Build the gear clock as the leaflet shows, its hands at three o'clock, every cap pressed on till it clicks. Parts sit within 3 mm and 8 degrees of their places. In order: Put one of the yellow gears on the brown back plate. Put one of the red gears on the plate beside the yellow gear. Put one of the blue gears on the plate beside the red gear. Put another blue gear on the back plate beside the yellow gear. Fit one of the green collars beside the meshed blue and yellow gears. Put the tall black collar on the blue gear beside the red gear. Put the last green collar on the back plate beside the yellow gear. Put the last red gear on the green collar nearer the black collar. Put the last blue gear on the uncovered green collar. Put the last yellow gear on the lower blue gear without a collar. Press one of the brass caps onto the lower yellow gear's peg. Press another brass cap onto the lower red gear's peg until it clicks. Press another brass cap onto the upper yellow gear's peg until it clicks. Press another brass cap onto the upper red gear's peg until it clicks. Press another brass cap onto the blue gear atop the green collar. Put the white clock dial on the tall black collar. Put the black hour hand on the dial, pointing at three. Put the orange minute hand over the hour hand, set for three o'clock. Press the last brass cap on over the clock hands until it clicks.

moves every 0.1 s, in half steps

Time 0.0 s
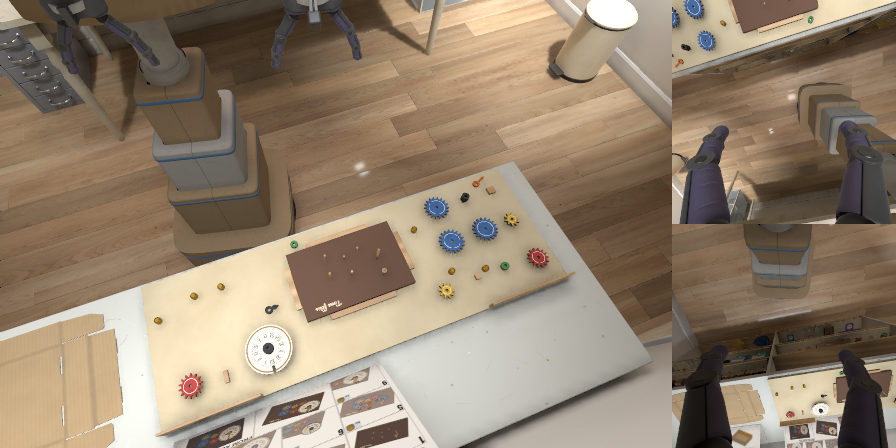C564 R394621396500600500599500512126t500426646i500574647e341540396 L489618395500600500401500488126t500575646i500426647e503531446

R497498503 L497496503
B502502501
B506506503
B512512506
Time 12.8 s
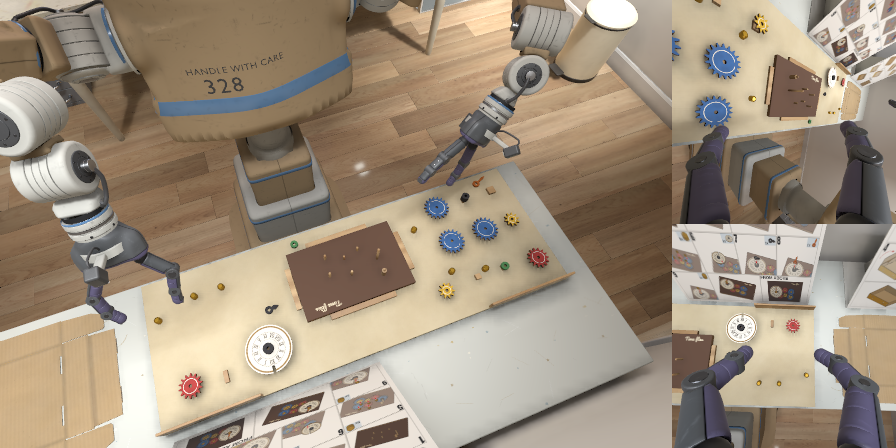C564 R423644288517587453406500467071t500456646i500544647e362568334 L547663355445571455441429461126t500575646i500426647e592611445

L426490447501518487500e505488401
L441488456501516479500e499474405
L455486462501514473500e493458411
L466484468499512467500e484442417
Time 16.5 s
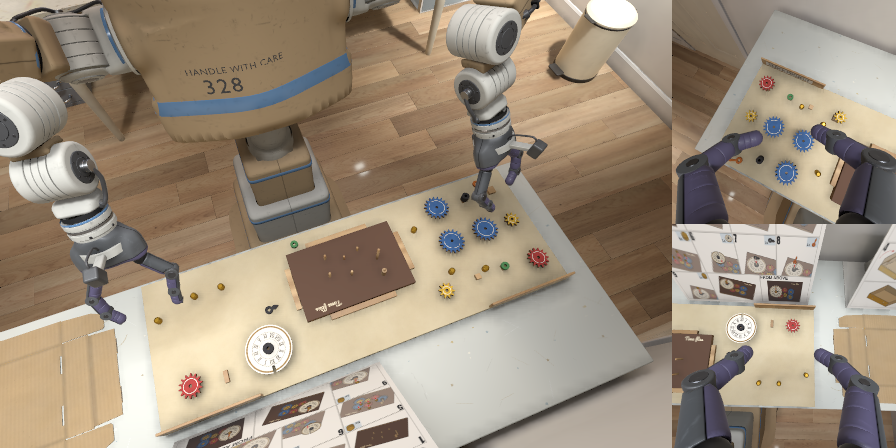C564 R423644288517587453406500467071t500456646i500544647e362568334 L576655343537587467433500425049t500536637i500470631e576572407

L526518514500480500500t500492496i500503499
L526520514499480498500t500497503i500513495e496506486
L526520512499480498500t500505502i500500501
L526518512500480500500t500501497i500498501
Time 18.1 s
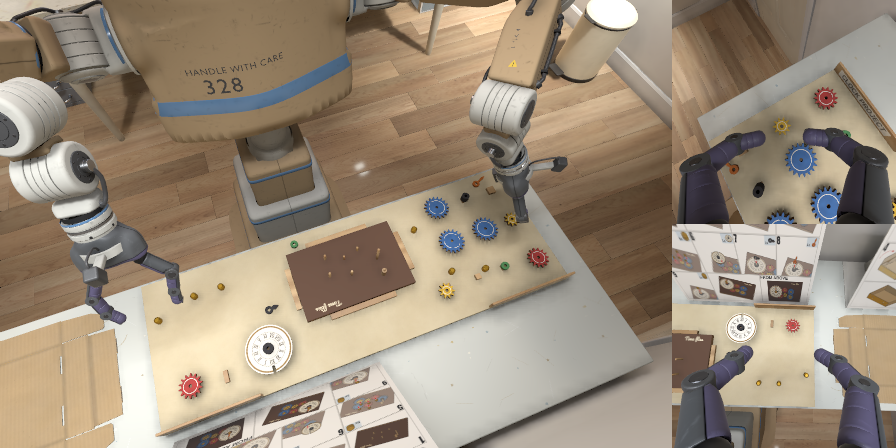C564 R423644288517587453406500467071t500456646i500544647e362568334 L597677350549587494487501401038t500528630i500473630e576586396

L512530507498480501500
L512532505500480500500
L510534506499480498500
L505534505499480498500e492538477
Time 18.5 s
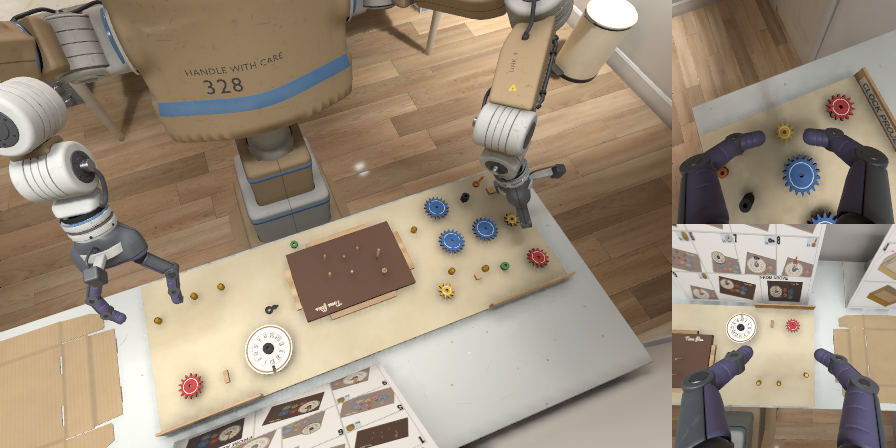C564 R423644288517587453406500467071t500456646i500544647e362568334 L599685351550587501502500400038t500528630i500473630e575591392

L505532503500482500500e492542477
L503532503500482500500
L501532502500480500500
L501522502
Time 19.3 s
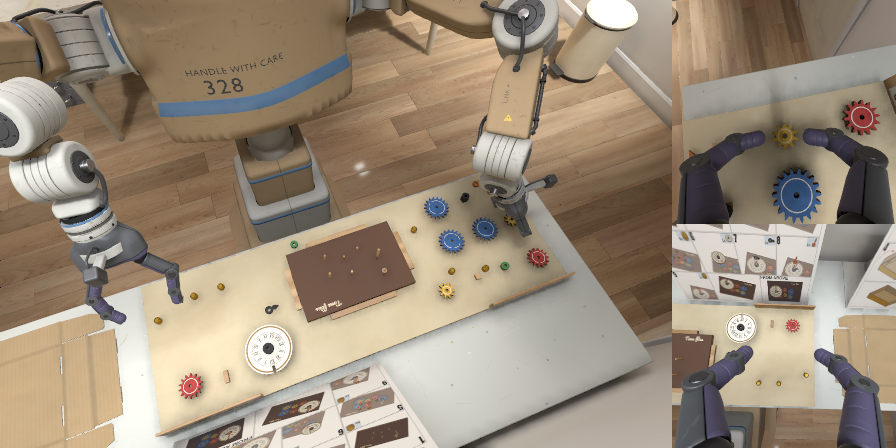C564 R423644288517587453406500467071t500456646i500544647e362568334 L600694352549587509518500402038t500528630i500473630e573600387

hold
L499496504
L499494504
hold
hold
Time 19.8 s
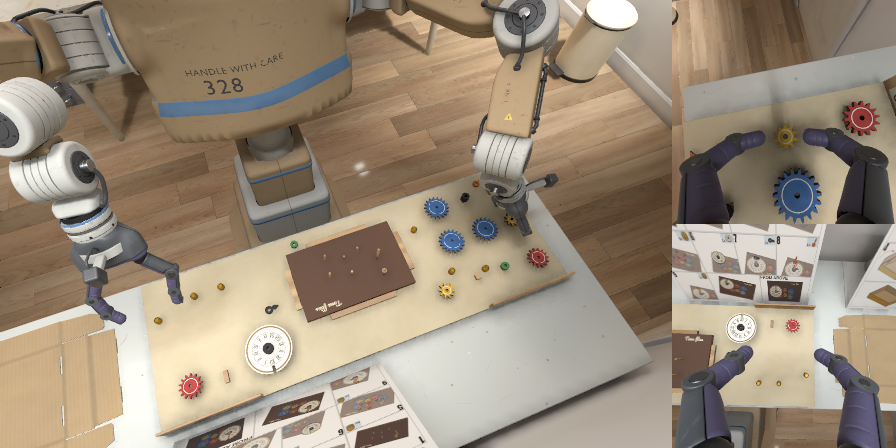C564 R423644288517587453406500467071t500456646i500544647e362568334 L600693352549587509518500402038t500528630i500473630e573599387

hold
L499508502499498498500
L499520502501496498500
L498524501
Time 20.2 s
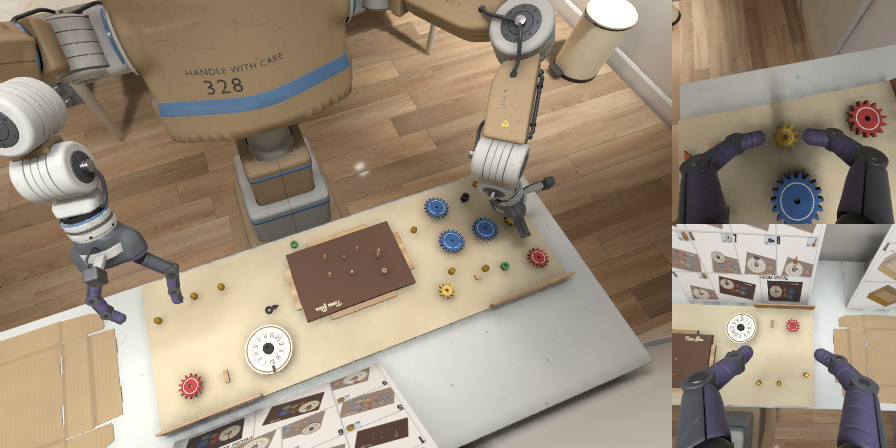C564 R423644288517587453406500467071t500456646i500544647e362568334 L600696352549586510520500402038t500528630i500473630e572601386

L498524501500498500500
L499516502
L499510502t500495500i500505500
L499502502
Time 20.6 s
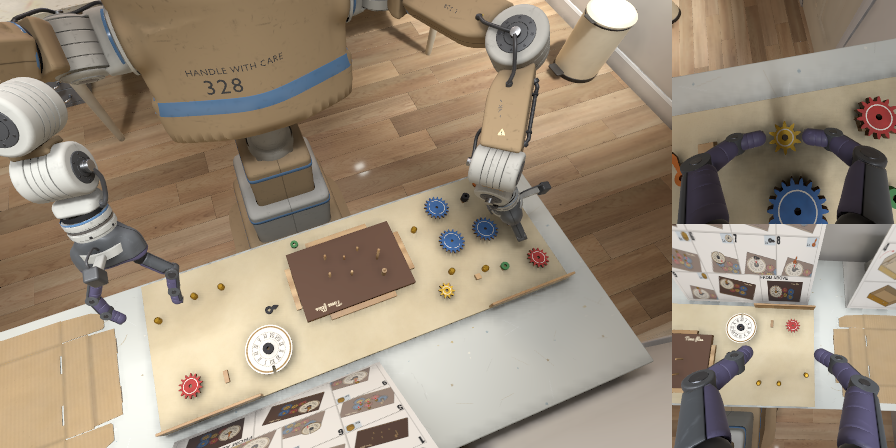C564 R423644288517587453406500467071t500456646i500544647e362568334 L600700352549587510520500402034t500526630i500475630e571604385

L499500502
Lt500497500i500505500
L499498502i500505500
Lt500501499i500503499
Lt500498498i500507497
Lt500494496i500511494
Li500511495
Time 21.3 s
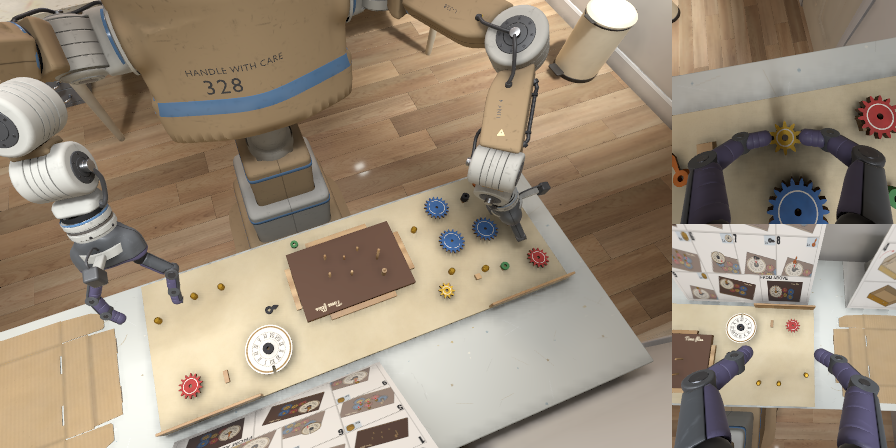C564 R423644288517587453406500467071t500456646i500544647e362568334 L600700352549587510520500402028t500524629i500479630e571605385

Lt500491496i500513494
Lt500491497
L499494502
L497478503500506500500i500514494
L492458502500516500500
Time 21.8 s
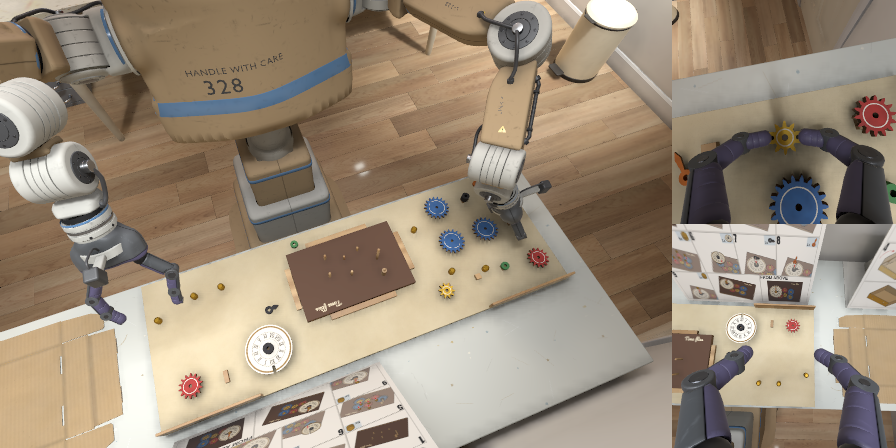C564 R423644288517587453406500467071t500456646i500544647e362568334 L600698352549587509517500401028t500523630i500479630e572604385

L474446497500530500500
L455444494500542500500
L428444488500554500500
L413450484500560500500
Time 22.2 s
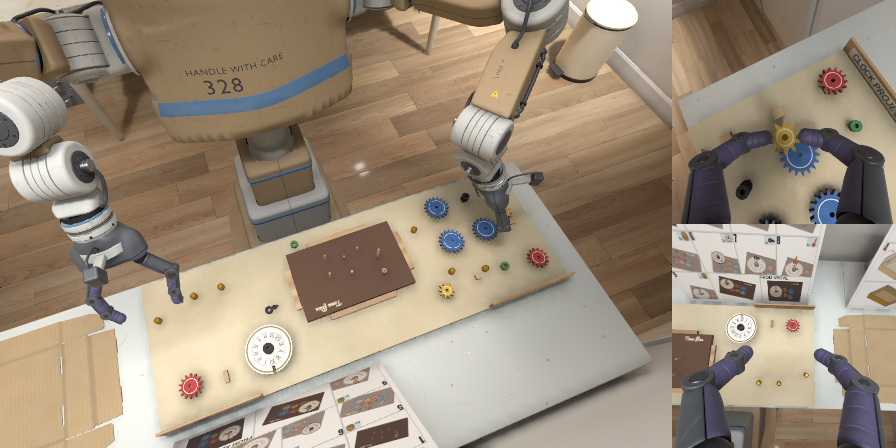C564 R423644288517587453406500467071t500456646i500544647e362568334 L589687349550586491483500401027t500523630i500479630e575594391

L402460481502564499500
L397466478502568499500
L394472477501568502500
L393478479501568502500
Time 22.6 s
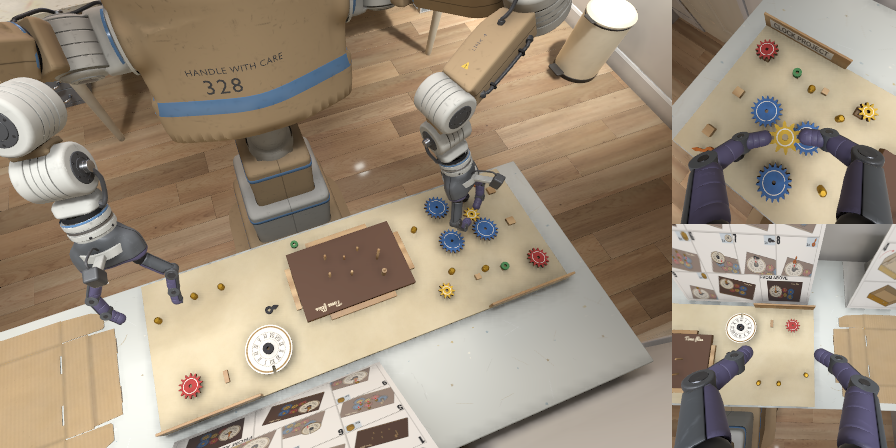C564 R423644288517587453406500467071t500456646i500544647e362568334 L567680344540586469439500421027t500523630i500479630e573588390

L393482479501568502500
L394486477500568500500
L394490477500568500500
L392494477501568502500
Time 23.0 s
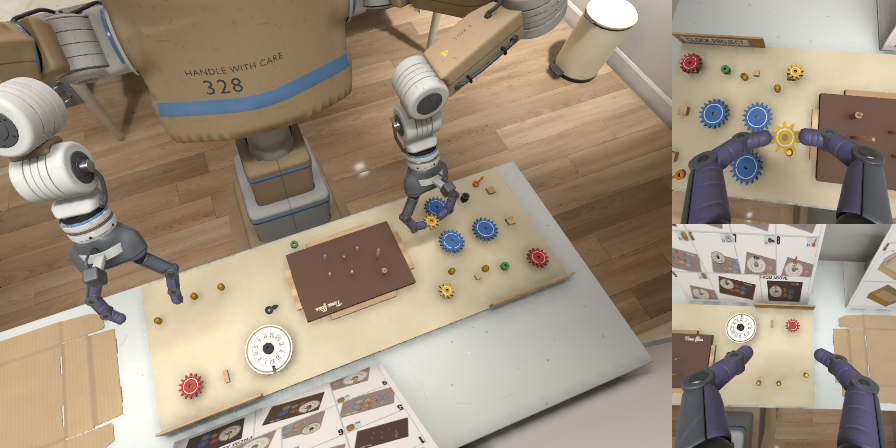C564 R423644288517587453406500467071t500456646i500544647e362568334 L544678338521586454409501459027t500523630i500479630e569586388

L394496477501568502500e491506488
L394500475501568502500
L396506474501568502500
L398514476501568502500
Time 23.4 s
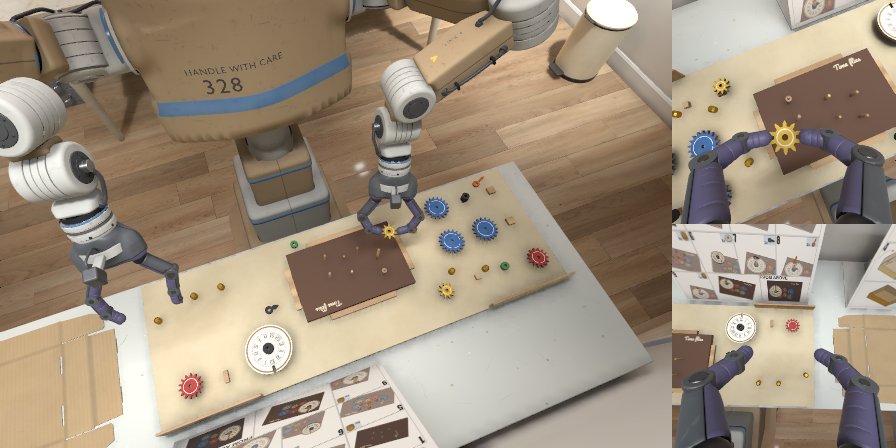C564 R423644288517587453406500467071t500456646i500544647e362568334 L521679333498587451400502508027t500523630i500479630e567588384

L398520474499568502500
L404530476499566502500
L424540481499560502500e486544479
L446546485499550502500
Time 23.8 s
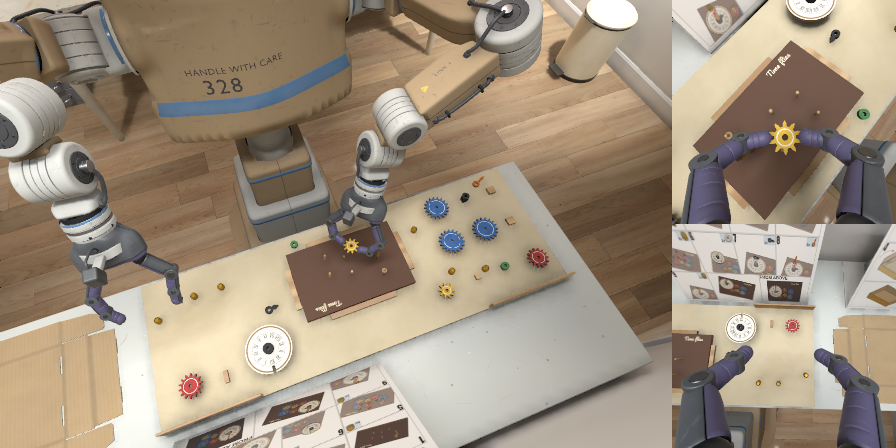C564 R423644288517587453406500467071t500456646i500544647e362568334 L504685328478587456412501547027t500523630i500479630e563596379

L471548491499534502500
L489544497501520502500
L499528502501510502500
hold
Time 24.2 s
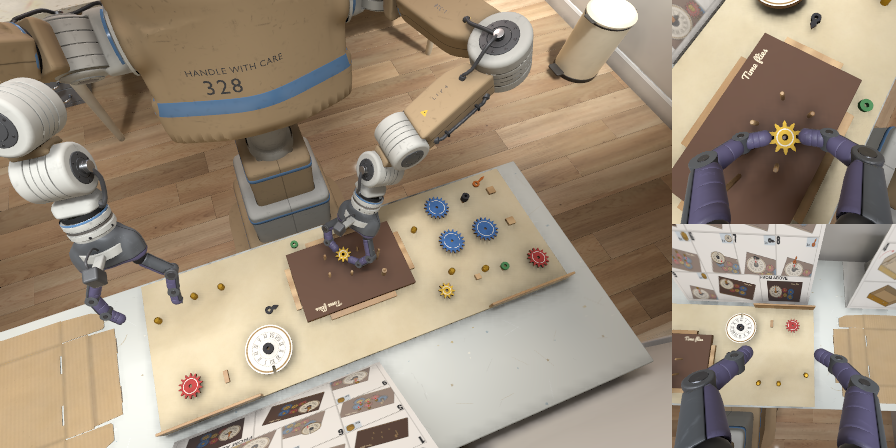C564 R423644288517587453406500467071t500456646i500544647e362568334 L500694327469587461422501562027t500523630i500479630e562603377

hold
hold
L502500501498500501500
L504502501
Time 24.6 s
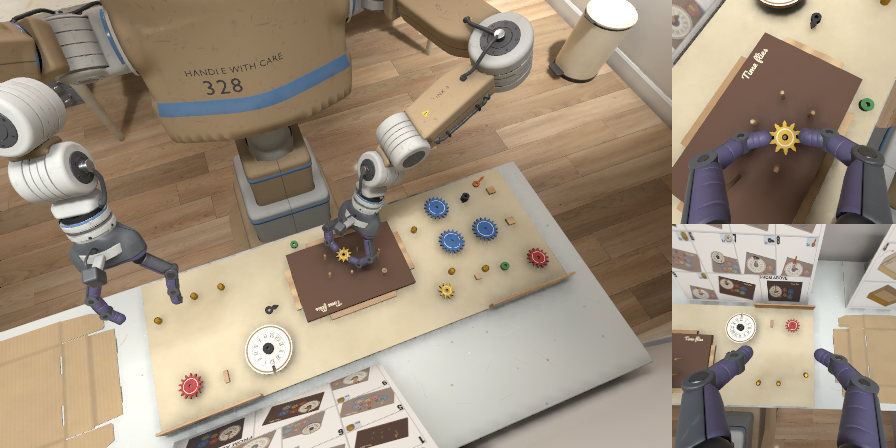C564 R423644288517587453406500467071t500456646i500544647e362568334 L500694327469586460422501562027t500523630i500479630e563604378

L502504501
L501506502
L501512502
L501516502
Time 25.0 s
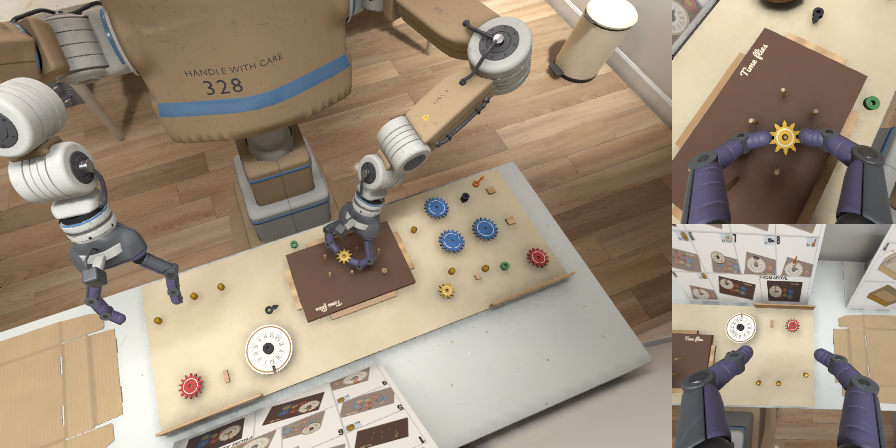C564 R423644288517587453406500467071t500456646i500544647e362568334 L500697327469586460422501562027t500523630i500479630e563605378

L501514502
L501510502
L501504502
hold
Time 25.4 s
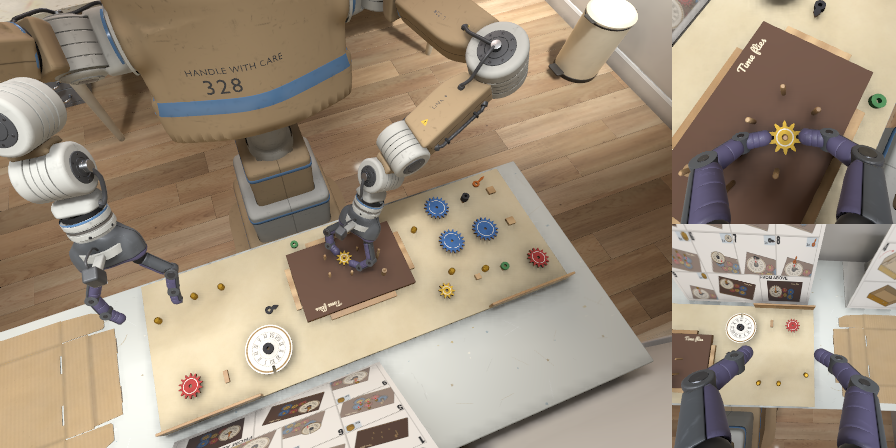C564 R423644288517587453406500467071t500456646i500544647e362568334 L500699327469586460422501562027t500523630i500479631e563607377

hold
Lt500496498i500507497
L501498502t500500501i500501500
Lt500502500i500498500
L501492502t500505500i500495500
L501474502t500506500i500493500
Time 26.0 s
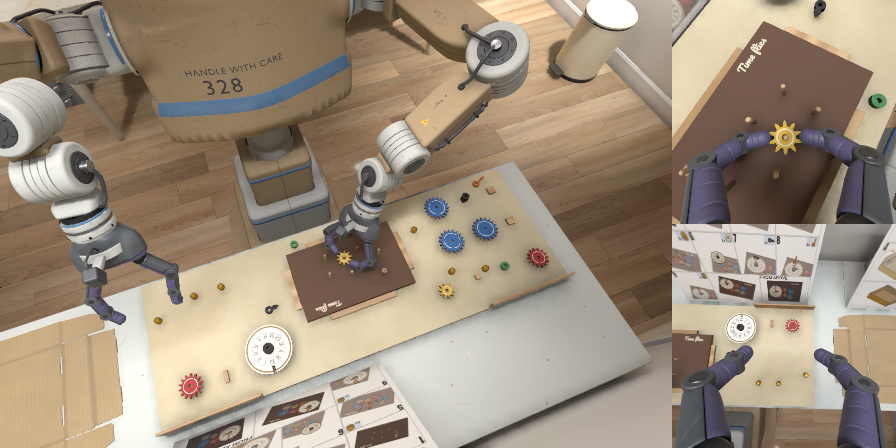C564 R423644288517587453406500467071t500456646i500544647e362568334 L500698327469586460422501562031t500525630i500478631e563607377

L505452503500498500500t500504500
L522436504502486499500t500501500i500497500
L544430503504474499500t500503500i500496500
L571438502505468497500t500504501i500495501
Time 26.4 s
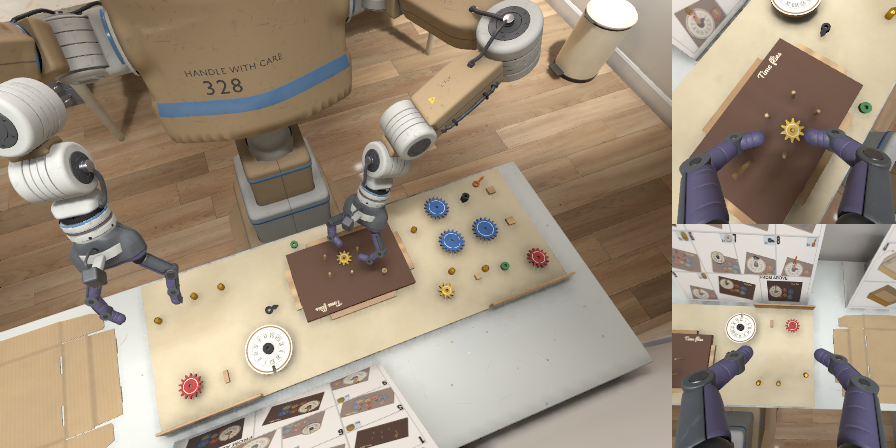C564 R423644288517587453406500467071t500456646i500544647e362568334 L505687327473587458416500554041t500529630i500472631e566598380

L592454502507464496500
L604468503508462498500i500497500e531468539
L609478504508462498500
L606486502507464496500
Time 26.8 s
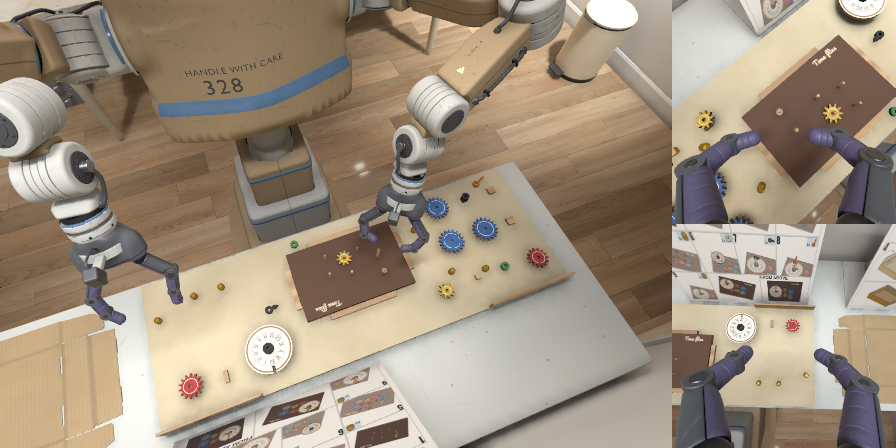C564 R423644288517587453406500467071t500456646i500544647e362568334 L526680327486589457405499531049t500533631i500468631e573591389

L610490501507464496500
L608494502508464498500
L608496502508462498500
L610500501508462498500
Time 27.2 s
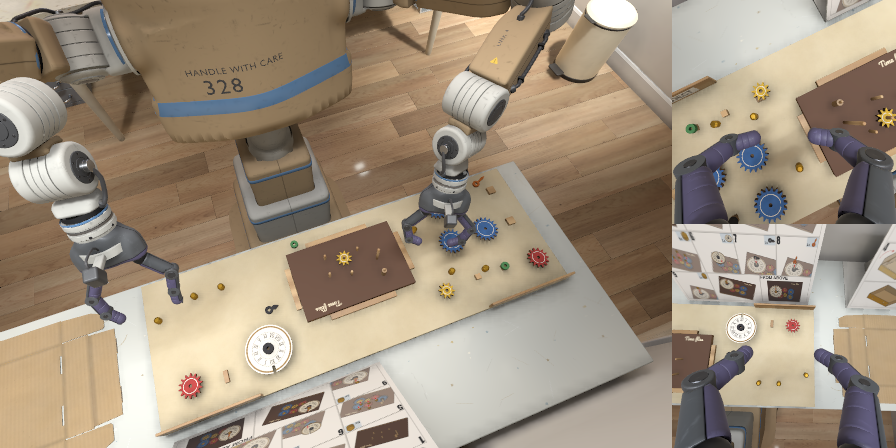C564 R423644288517587453406500467071t500456646i500544647e362568334 L549679327498592460400500504049t500533631i500468631e578591396

L608502502508464500500
L608506502506462500500
L606508501506464498500e502506501
L608510500506464500500e498508494
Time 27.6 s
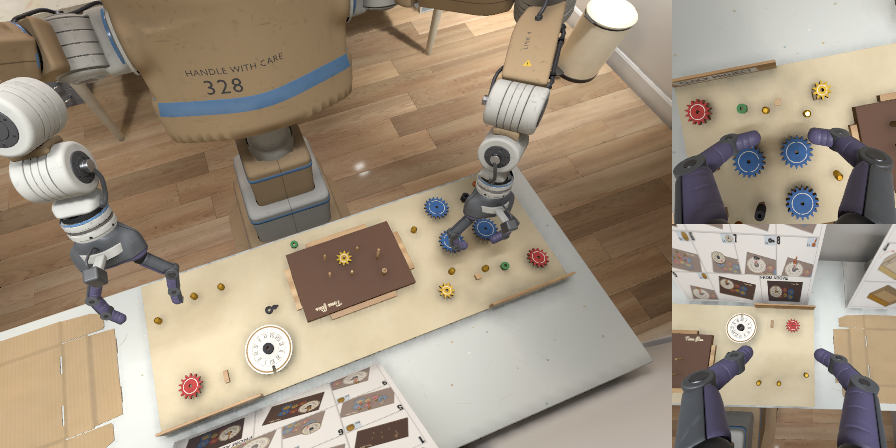C564 R423644288517587453406500467071t500456646i500544647e362568334 L573681327507594466403500478049t500533631i500468631e581593400

L608512500506462500500e494512485
L608518502506462500500
L604522501506464500500
L598528501504466501500
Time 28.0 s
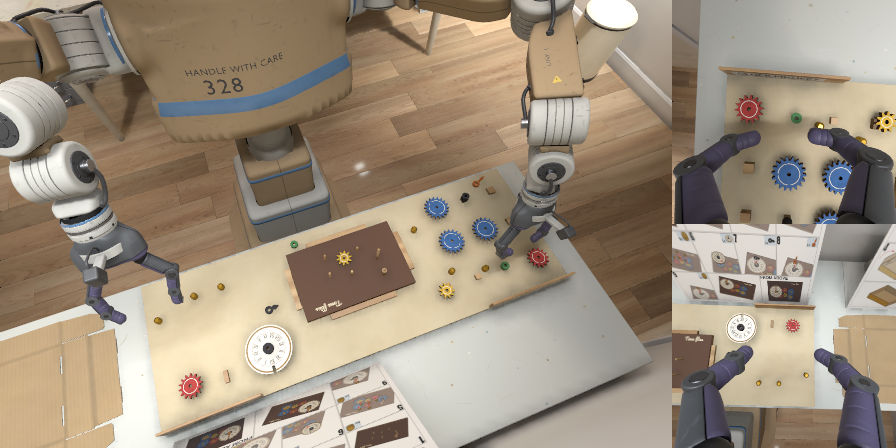C564 R423644288517587453406500467071t500456646i500544647e362568334 L596685327514596474412499452049t500533631i500468631e579596396

L583532500504468501500
L563536502504472501500
L537534500502480501500
L515520500
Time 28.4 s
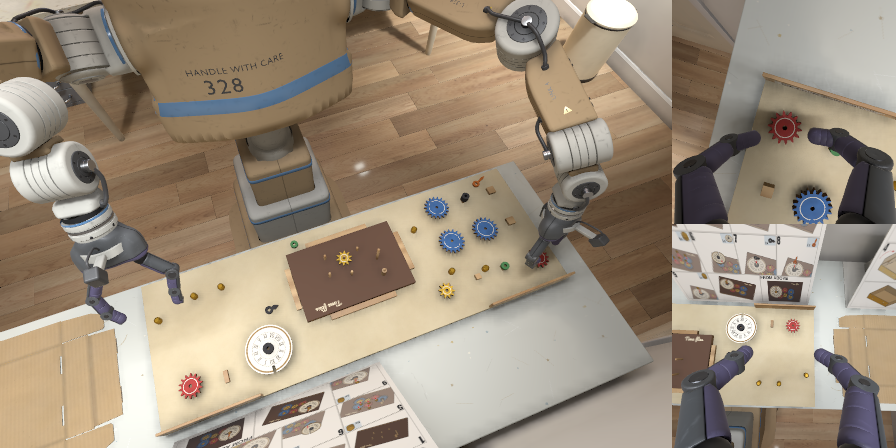C564 R423644288517587453406500467071t500456646i500544647e362568334 L610693327516597480423499436049t500533631i500468631e574605388

L502506501499496498500
hold
hold
L497496503
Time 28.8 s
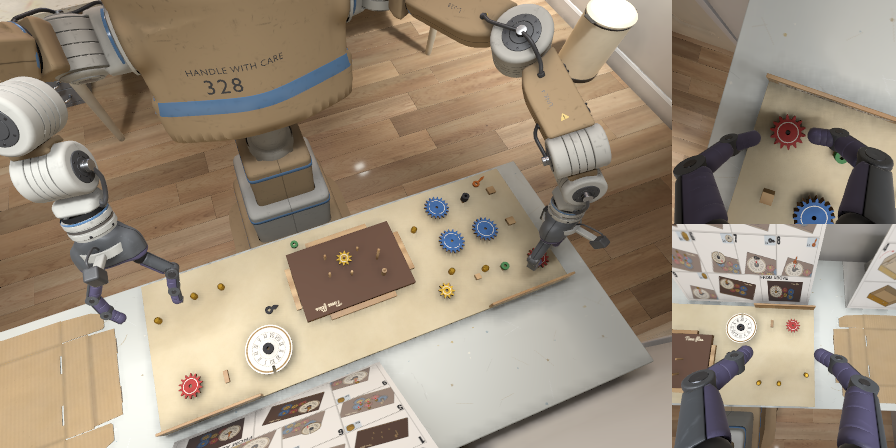C564 R423644288517587453406500467071t500456646i500544647e362568334 L611694327517597480424500435049t500533631i500468631e574606387

hold
L495502503
L491512505500502500500
L491520505
L493522504
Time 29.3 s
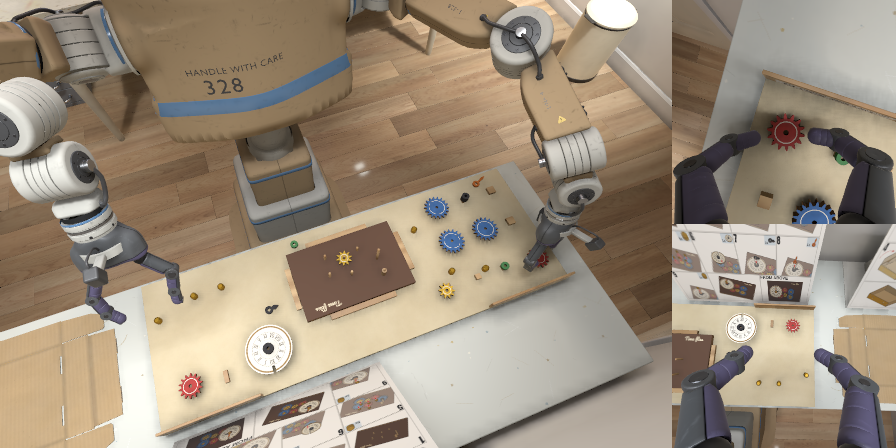C564 R423644288517587453406500467071t500456646i500544647e362568334 L610696327516597480424500436049t500533631i500468631e574608387

L495518503
L497510503
L497506503t500495499i500505500
L497504503
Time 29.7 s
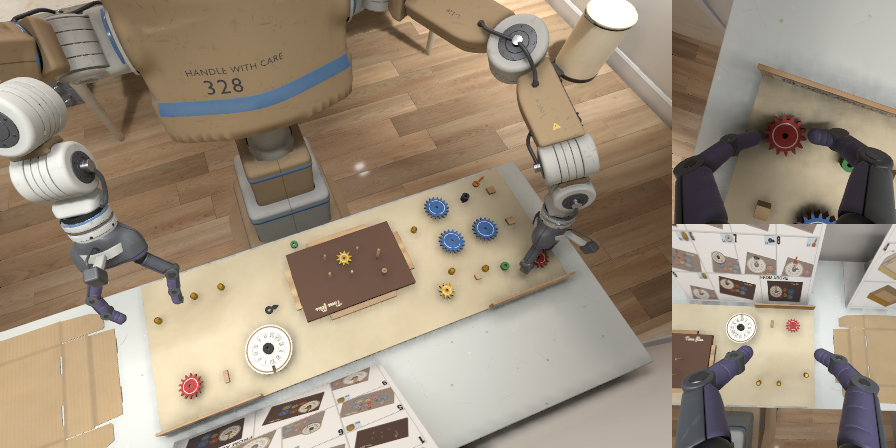C564 R423644288517587453406500467071t500456646i500544647e362568334 L609700327516597480423500436048t500532631i500468631e573610387

hold
L499498502t500493500i500505500
Lt500496499i500505498
Lt500493497i500510495
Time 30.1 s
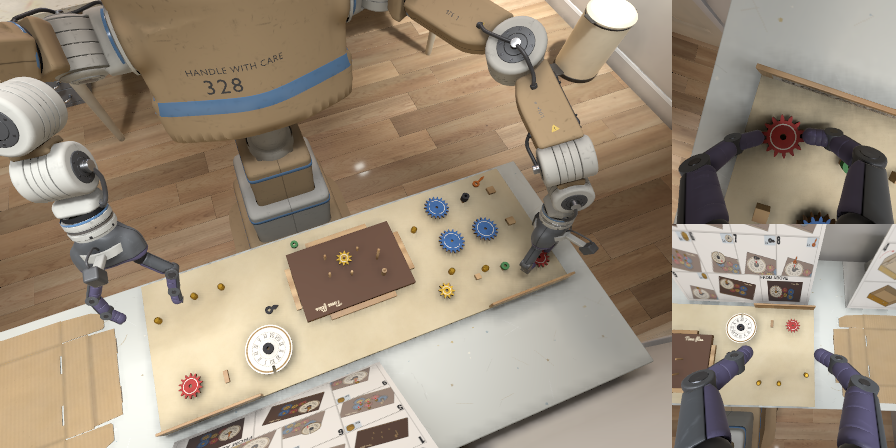C564 R423644288517587453406500467071t500456646i500544647e362568334 L609700327516597480423500436040t500528631i500471631e573610387

Lt500491495i500515493
Lt500491496
hold
hold
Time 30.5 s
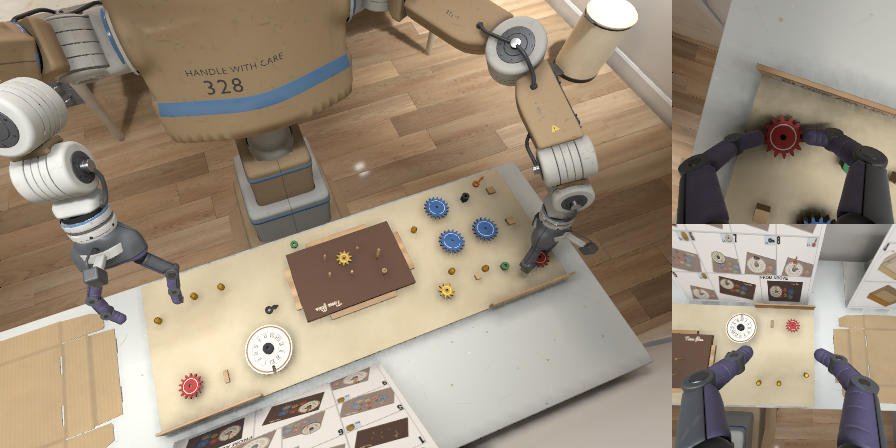C564 R423644288517587453406500467071t500456646i500544647e362568334 L609701327516597480423500436039t500528630i500472630e573611387

hold
hold
L495496505
hold
hold
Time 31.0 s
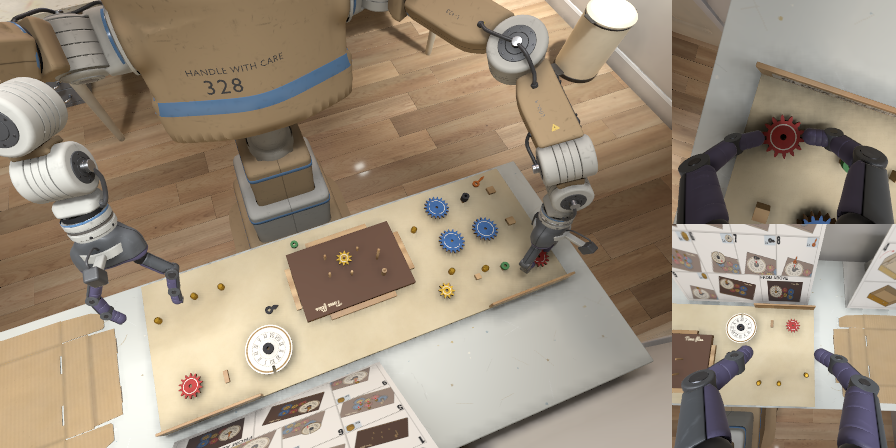C564 R423644288517587453406500467071t500456646i500544647e362568334 L609700327516597480423500436039t500528630i500472630e573610387

hold
L495476503499498498500
L486456504499494498500
L462444506500486500500e509468510
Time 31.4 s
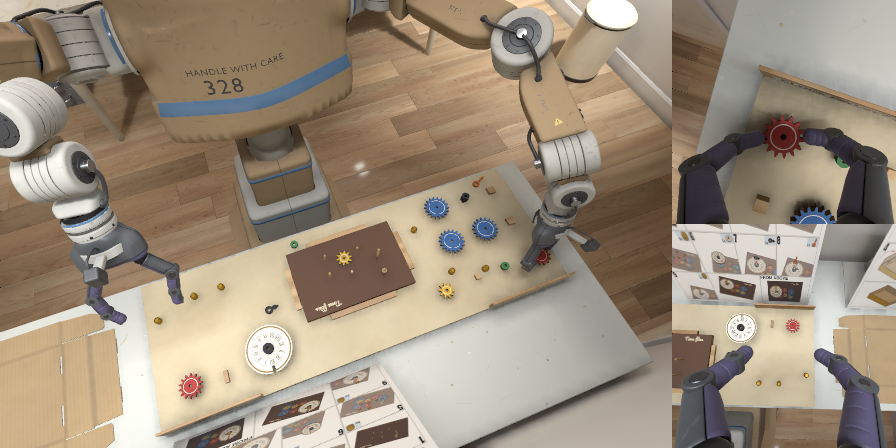C564 R423644288517587453406500467071t500456646i500544647e362568334 L608696327518596480425500434039t500528630i500472630e575607388

L438444506500478500500
L417450508500472500500
L403456508501470502500
L395464510501470502500
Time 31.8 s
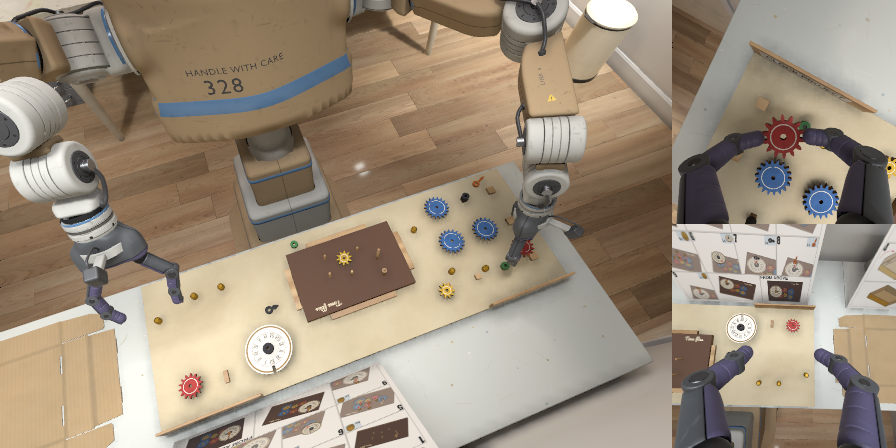C564 R423644288517587453406500467071t500456646i500544647e362568334 L593686328521596483438499422039t500528630i500472630e576600391

L395472510501472502500
L392478508501470502500e465484464
L390482507501470502500e450470453
L391484509502470499500e439462450
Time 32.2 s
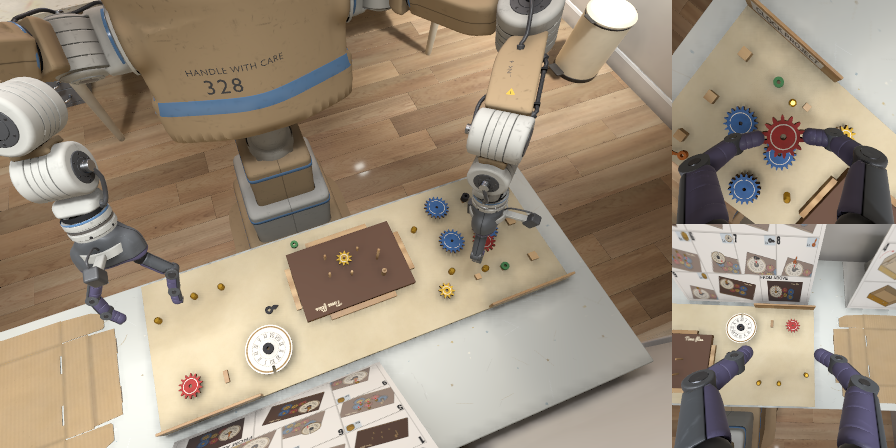C564 R423644288517587453406500467071t500456646i500544647e362568334 L571682329523596487456498410039t500528630i500472630e571595386

L393486510502470499500e431458452
L393488510501470502500e425466452
L396490507501472502500e424476456
L394494508501470502500e416478458
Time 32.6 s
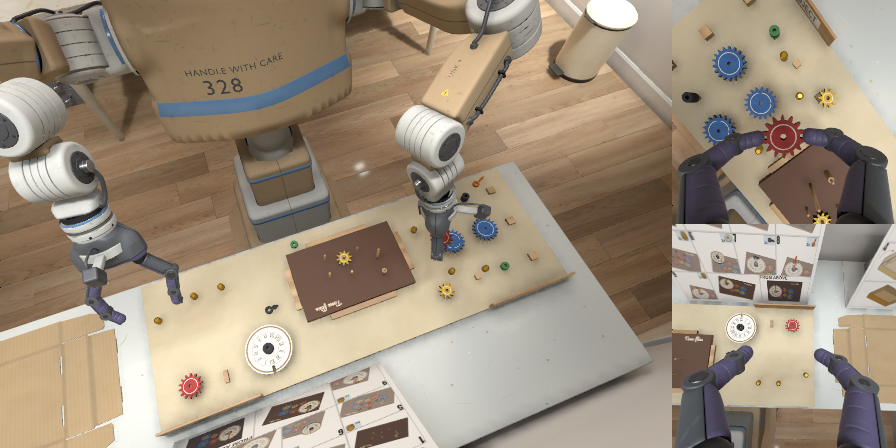C564 R423644288517587453406500467071t500456646i500544647e362568334 L548680331526596492476499403039t500528631i500472630e556587376

L397498509500470500500e413486461
L395500510500470500500e410494464
L393504510501470502500e409502469
L397510509499470502500e412514472
